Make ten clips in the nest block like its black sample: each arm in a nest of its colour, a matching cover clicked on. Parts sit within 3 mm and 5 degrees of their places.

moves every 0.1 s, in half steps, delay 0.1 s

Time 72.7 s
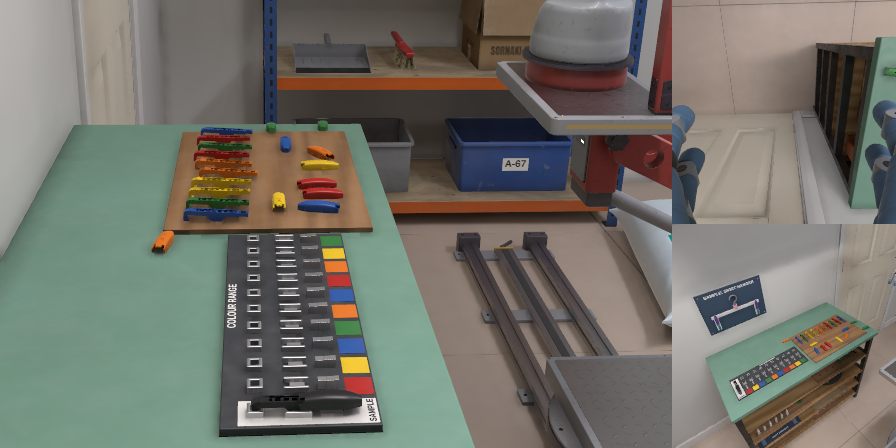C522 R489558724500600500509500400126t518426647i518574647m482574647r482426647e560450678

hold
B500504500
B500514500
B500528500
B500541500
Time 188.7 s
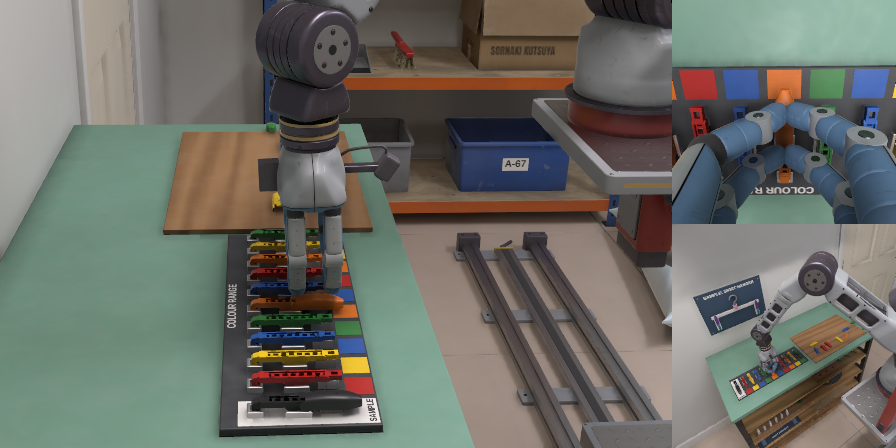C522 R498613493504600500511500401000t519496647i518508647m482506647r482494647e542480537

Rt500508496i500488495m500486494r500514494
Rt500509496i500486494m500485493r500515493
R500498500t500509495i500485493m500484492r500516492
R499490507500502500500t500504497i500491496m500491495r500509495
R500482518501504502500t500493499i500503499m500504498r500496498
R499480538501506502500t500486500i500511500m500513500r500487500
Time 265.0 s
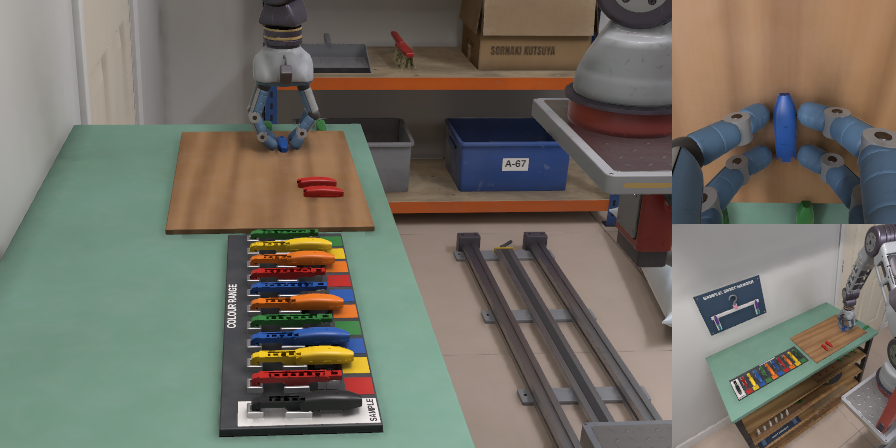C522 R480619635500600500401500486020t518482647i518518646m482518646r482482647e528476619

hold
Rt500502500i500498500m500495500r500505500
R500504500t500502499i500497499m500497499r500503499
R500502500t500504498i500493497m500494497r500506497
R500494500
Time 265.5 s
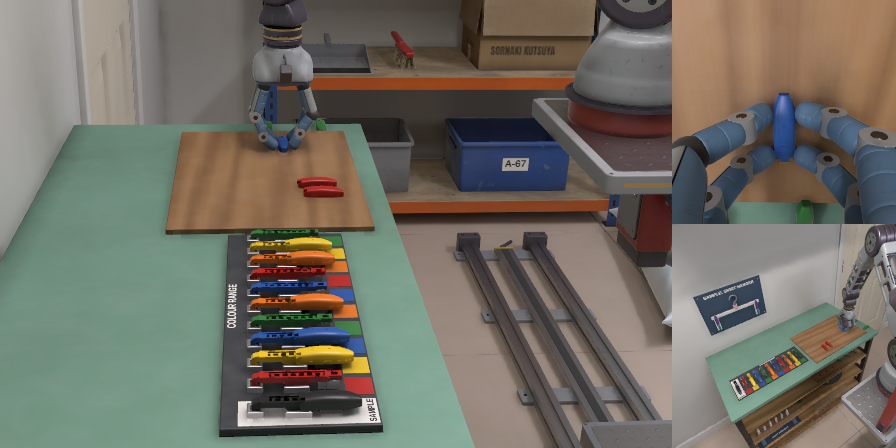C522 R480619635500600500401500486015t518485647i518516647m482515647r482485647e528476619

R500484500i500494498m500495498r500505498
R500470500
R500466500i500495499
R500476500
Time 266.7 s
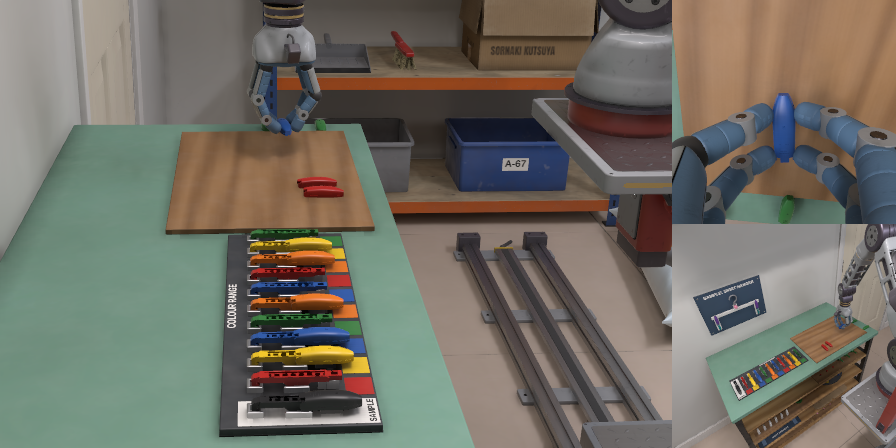C522 R482609623500600500404500472014t518485646i518516647m482515646r482486646e534468611

R514500385500464500500
R514500385499464498500
R512500386499464498500
R513500388497464499500
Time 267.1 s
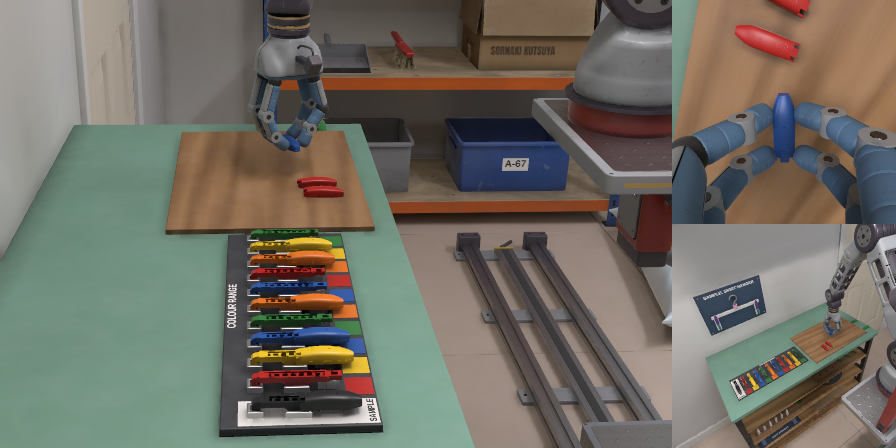C522 R485608600500600501414500448014t518485646i518516647m482515646r482486646e535465597

R514500385498464501500
R514502385498464501500
R514500385500464500500
R513500388500464500500
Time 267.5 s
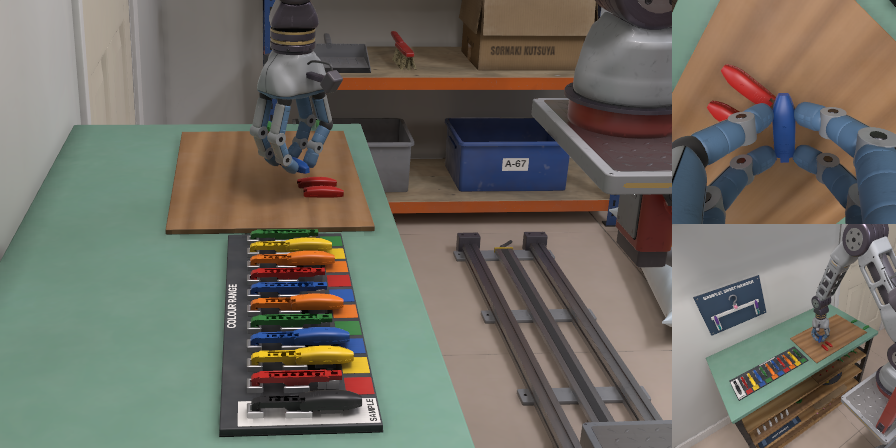C522 R488608577500600500430500428014t518485646i518516647m482515646r482486646e536464584

R512500386499464498500
R514500385497464499500
R514500385498464501500
R515500387498464501500i500494498
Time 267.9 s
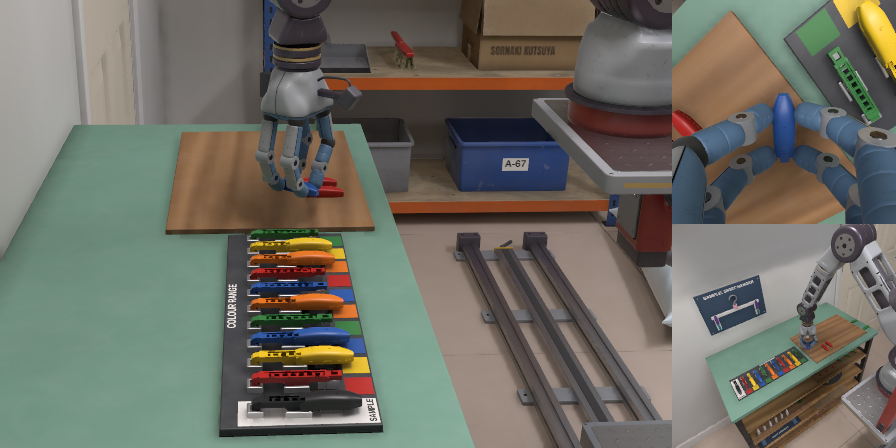C522 R490608554500600500451500413014t518485646i518516647m482515646r482486646e538465571

R512500386500464500500
R513500388499464498500
R514500385499464498500
R513502388498464501500
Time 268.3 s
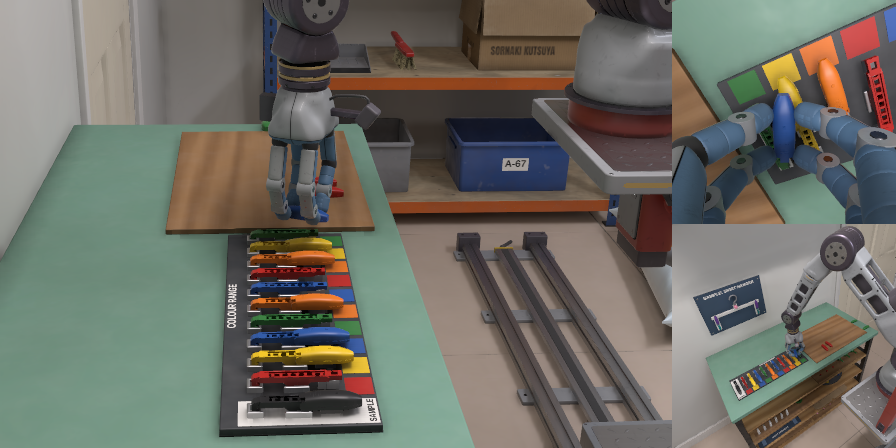C522 R494608531500600501475501403014t518485646i518515647m482515646r482486646e541468558

R513506393498464501500
R512512404498466501500
R509514424500472500500
R505516448500480500500
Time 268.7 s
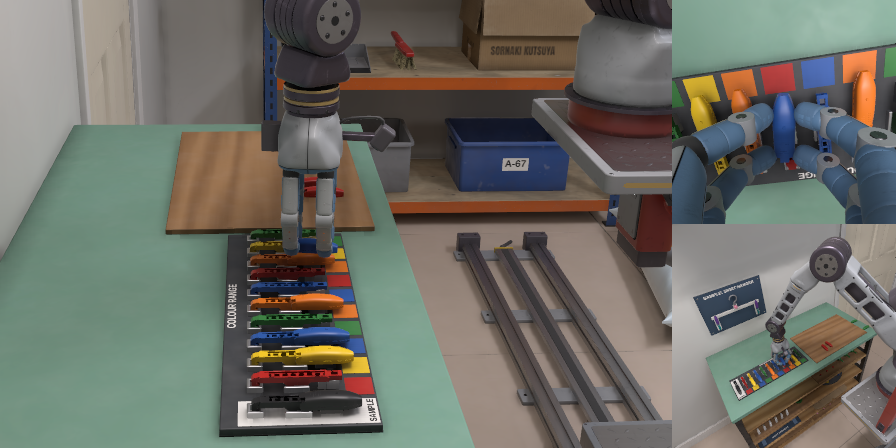C522 R496610509500600500499500400014t518485646i518515647m482515646r482486646e543473546

R503516474
R501514493497496499500
R500510500
R498508501
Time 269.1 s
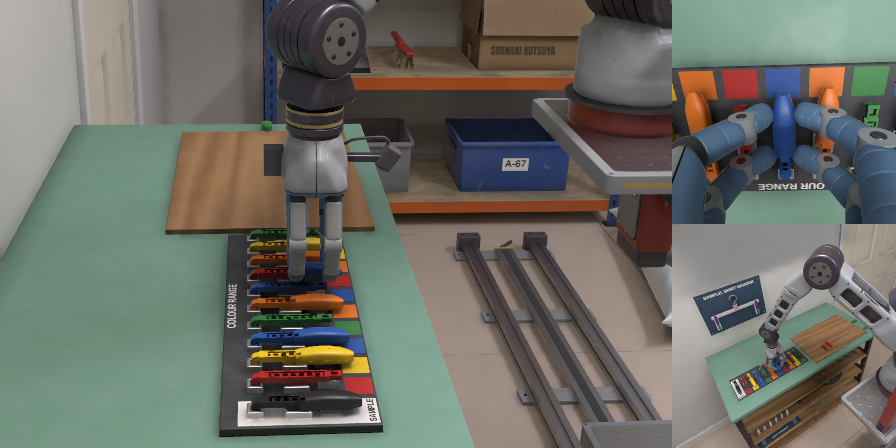C522 R497613502500600500509500400014t518485646i518515647m482515646r482486646e543476541

R500506500
hold
hold
hold
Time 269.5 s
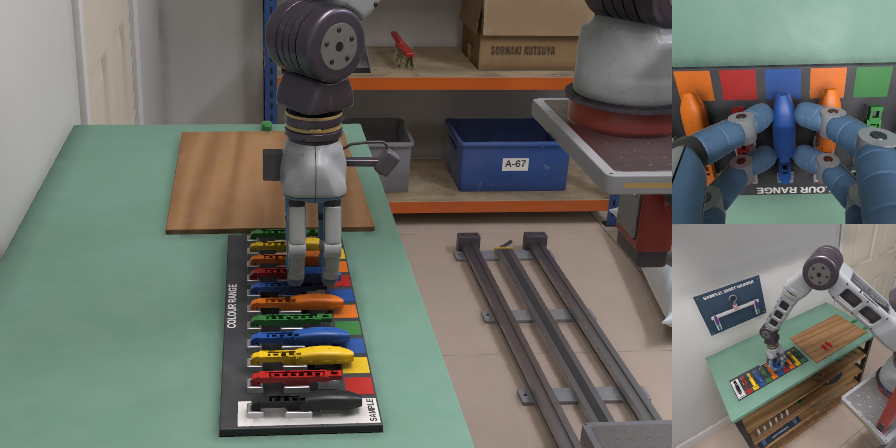C522 R497614502500600500509500400014t518485646i518515647m482515646r482486646e542477541

R500502500
R500504500
R500508500
R500512500
R500516500
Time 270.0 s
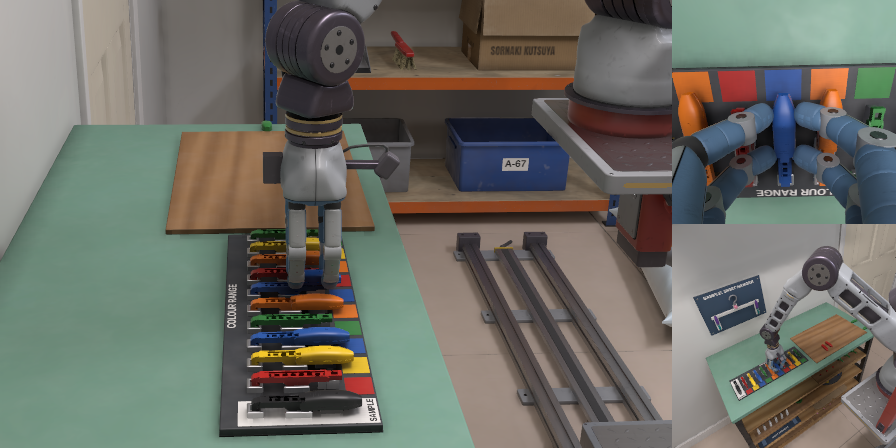C522 R497615502500600500509500400014t518485646i518515647m482515646r482486646e542477541

R500514500
R500508500
R500504500
hold
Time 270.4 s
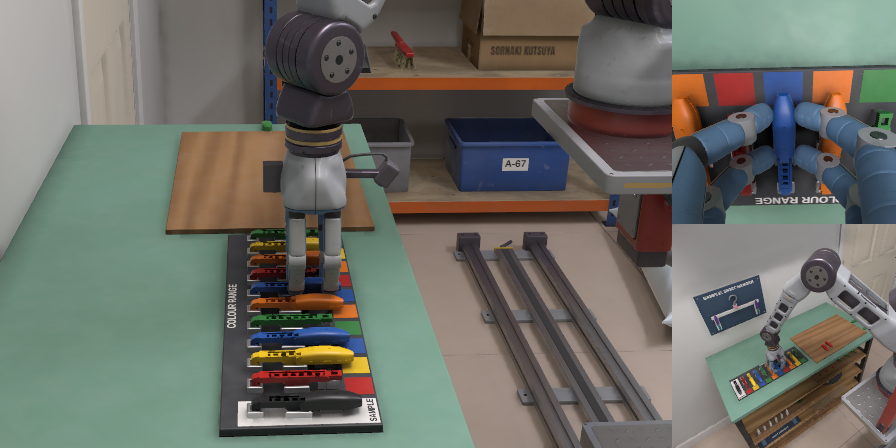C522 R497617502500600499509499400014t518485646i518515646m482515646r482486646e541479540

hold
Rt500503499i500495498m500497499r500503499
Rt500501500i500498500m500499500r500501500
Rt500499500i500501500m500501500r500499500
R500502500
Rt500499500i500501500m500501500r500499500
Rt500499500i500501500m500501500r500499500
Rt500499500i500502500m500501500r500499500
Rt500499500r500499500
Ri500501500
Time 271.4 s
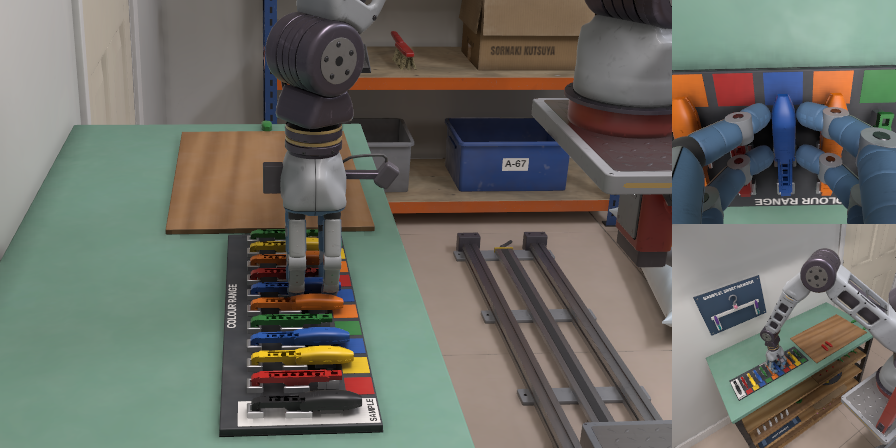C522 R497618502500600500509500400019t518483647i518518647m482517646r482483646e541479540

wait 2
R500498500
R500492500
R500480500502500495500m500501500r500499500
R497470499501500493500
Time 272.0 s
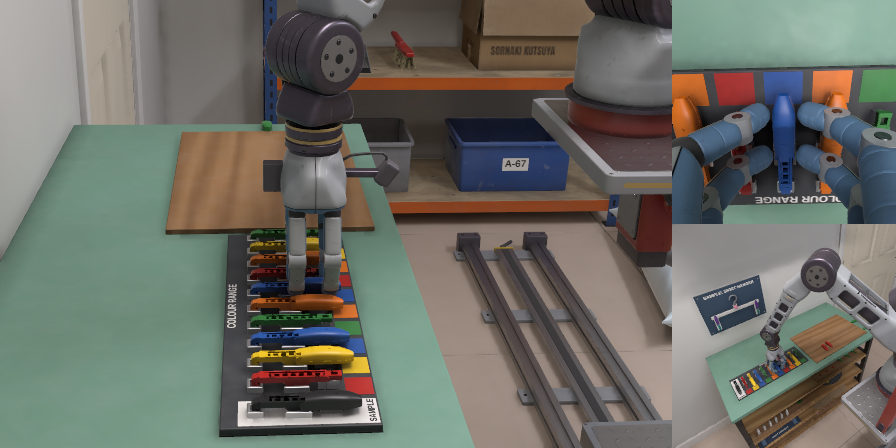C522 R497617502500600500509500400020t518482647i518518647m482517646r482483646e541479540

R497478499501500493500t500499500
R500490500501500497500
hold
hold
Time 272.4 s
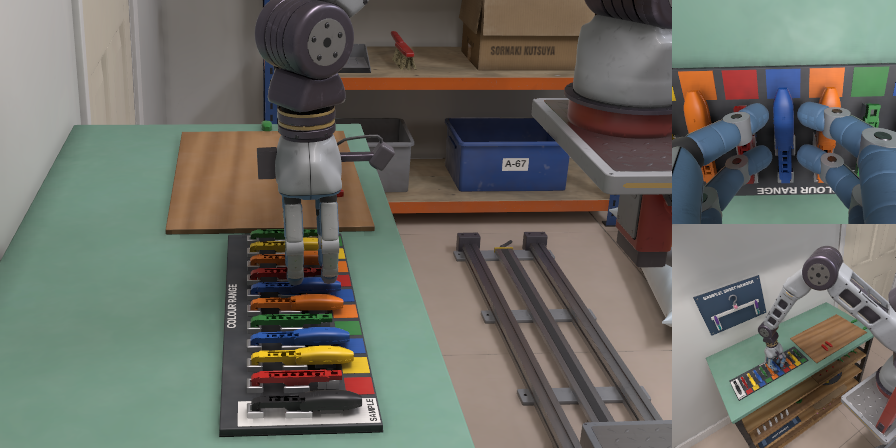C522 R497613502504600500509500400021t518482647i518518647m482518646r482482646e541478541

Rt500502500i500498500m500499500r500502500
Rt500505500i500495500m500495500r500505500
Rt500505500i500495500
Rt500505500i500495500m500495500r500505500
Rt500505500i500495500m500495500r500505500
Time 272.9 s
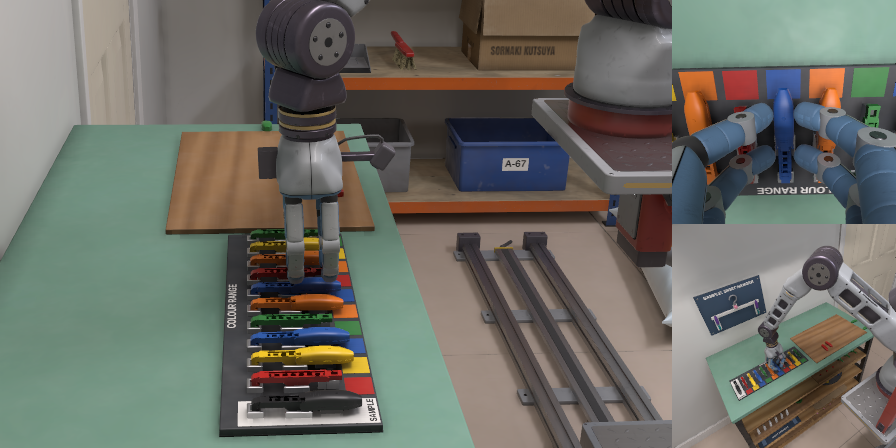C522 R497613502504600500509500400013t518486647i518514647m482514647r482486647e541478541

Rt500505500i500495500m500495500r500505500
Rt500505500i500495500m500495500r500505500
Rt500505500i500495500m500495500r500505500
R500502500t500504500i500495500m500495500r500505500
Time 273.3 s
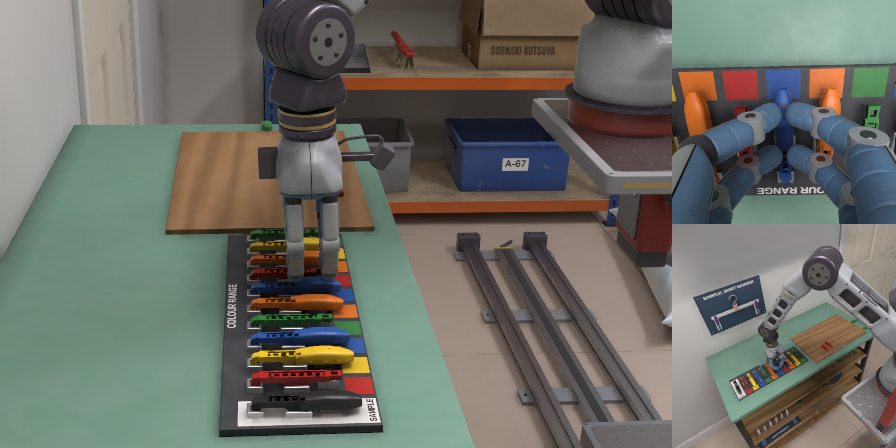C522 R497613502504600500509500400001t518492647i518509647m482509647r482491647e541478541

R500508500t500511494i500484492m500484492r500516492
R500516500t500518490i500474485m500475486r500525486
R501532502t500511495i500485492m500485493r500515493
R501544502t500503499i500495498m500496498r500504498
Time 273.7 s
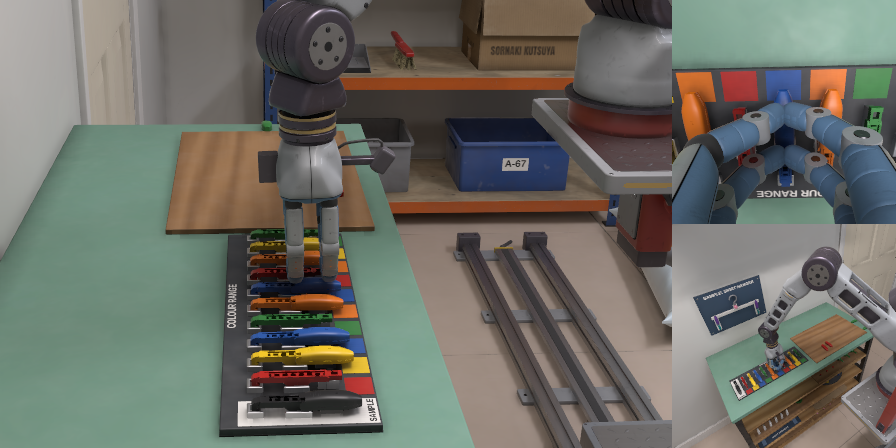C522 R497614502504600500509500400000t518495646i518505646m482505646r482495646e541478541

R501548502t500519490i500473485m500474485r500526485
Rt500532477i500456464m500457464r500543464
Rt500539468i500448449m500449449r500551449
R504540503m500450450
